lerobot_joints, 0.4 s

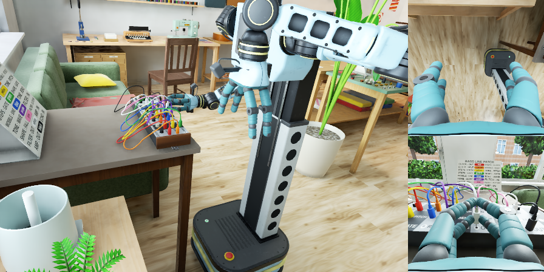R joints -55 -6 12 111 -19 39 110, 309 -281 87, 100 0 5, 0 -100 4, 0, tips 18 -5 132, 19 7 131, -19 11 131, -19 -10 131. L joints 90 88 -78 123 -83 100 -55, 365 364 291, 0 0 -100, 0 -100 0, 112, tips 19 66 131, 19 -66 131, -19 -66 131, -19 66 131. Torso joints 759. Base. Camera 701 817 525, -42 -79 -46, -90 43 8
{"right_j1.pos": -54.6, "right_j2.pos": -6.4, "right_j3.pos": 12.5, "right_j4.pos": 110.9, "right_j5.pos": -19.3, "right_j6.pos": 39.4, "right_j7.pos": 110.2, "right_grip.pos": 0, "right_thumb_x.pos": 18.5, "right_thumb_y.pos": -5.0, "right_thumb_z.pos": 131.7, "right_index_x.pos": 18.6, "right_index_y.pos": 7.1, "right_index_z.pos": 131.2, "right_middle_x.pos": -18.6, "right_middle_y.pos": 11.5, "right_middle_z.pos": 130.9, "right_ring_x.pos": -18.6, "right_ring_y.pos": -9.9, "right_ring_z.pos": 131.0, "left_j1.pos": 89.9, "left_j2.pos": 88.2, "left_j3.pos": -77.7, "left_j4.pos": 122.5, "left_j5.pos": -83.3, "left_j6.pos": 100.4, "left_j7.pos": -55.0, "left_grip.pos": 100, "left_thumb_x.pos": 18.6, "left_thumb_y.pos": 66.1, "left_thumb_z.pos": 131.0, "left_index_x.pos": 18.6, "left_index_y.pos": -66.1, "left_index_z.pos": 131.0, "left_middle_x.pos": -18.6, "left_middle_y.pos": -66.1, "left_middle_z.pos": 131.0, "left_ring_x.pos": -18.6, "left_ring_y.pos": 66.1, "left_ring_z.pos": 131.0, "t1.pos": 759.5, "forward.pos": 0.0, "left.pos": 0.0, "turn_left.pos": 0.0}

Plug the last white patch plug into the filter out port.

{"right_j1.pos": -55.4, "right_j2.pos": -6.2, "right_j3.pos": 12.2, "right_j4.pos": 112.1, "right_j5.pos": -19.3, "right_j6.pos": 38.2, "right_j7.pos": 110.4, "right_grip.pos": 0, "right_thumb_x.pos": 18.5, "right_thumb_y.pos": 17.6, "right_thumb_z.pos": 118.1, "right_index_x.pos": 18.6, "right_index_y.pos": -24.3, "right_index_z.pos": 109.9, "right_middle_x.pos": -18.6, "right_middle_y.pos": -20.0, "right_middle_z.pos": 112.7, "right_ring_x.pos": -18.6, "right_ring_y.pos": 21.0, "right_ring_z.pos": 112.1, "left_j1.pos": 90.0, "left_j2.pos": 88.2, "left_j3.pos": -77.6, "left_j4.pos": 122.5, "left_j5.pos": -83.2, "left_j6.pos": 100.5, "left_j7.pos": -55.0, "left_grip.pos": 100, "left_thumb_x.pos": 18.6, "left_thumb_y.pos": 66.1, "left_thumb_z.pos": 131.0, "left_index_x.pos": 18.6, "left_index_y.pos": -66.1, "left_index_z.pos": 131.0, "left_middle_x.pos": -18.6, "left_middle_y.pos": -66.1, "left_middle_z.pos": 131.0, "left_ring_x.pos": -18.6, "left_ring_y.pos": 66.1, "left_ring_z.pos": 131.0, "t1.pos": 758.8, "forward.pos": 0.0, "left.pos": 0.0, "turn_left.pos": 0.0}
